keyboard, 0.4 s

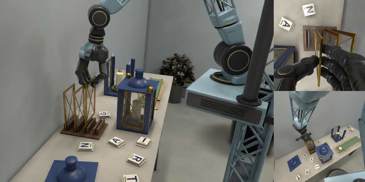R -167 415 1079, -10 99 2, -97 -11 20, 0, tips 0 -12 175, 30 10 178, 0 10 178, -30 9 178. Camera 651, 3 38 92, 100 -7 0

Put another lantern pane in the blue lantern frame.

> d7 r59 w18
